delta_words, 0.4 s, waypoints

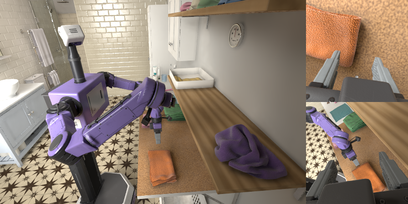R 30 306 575, 21 56 80, 95 9 -31, 80. L 6 692 781, 2 97 -23, -10 23 97, 62. Base. Camera 1647, -2 47 88, 100 3 0

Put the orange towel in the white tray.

R right 6 up 36 away 5 tipaway 3 ccw 3 tipright 6 L right 7 down 13 near 42 tipaway 0 B500500500
